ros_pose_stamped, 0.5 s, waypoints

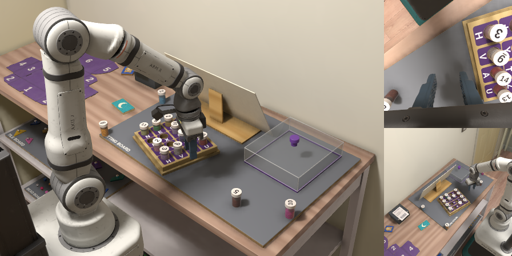R 388 -81 115, 0 1 -100, 49 87 1, 36. Base. Camera -397 -885 996, 57 58 -58, 68 -73 -5
pose: {position: {x: 0.3881, y: -0.0811, z: 0.1153}, orientation: {x: -0.253, y: -0.968, z: -0.004, w: 0.001}}
gripper: {position: 0.0358}
base: {forward: 0.0000, left: 0.0000, turn_left: 0.000}

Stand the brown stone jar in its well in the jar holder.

pose: {position: {x: 0.3818, y: -0.2364, z: 0.0985}, orientation: {x: -0.253, y: -0.968, z: 0.001, w: 0.001}}
base: {forward: 0.0002, left: 0.0000, turn_left: 0.000}
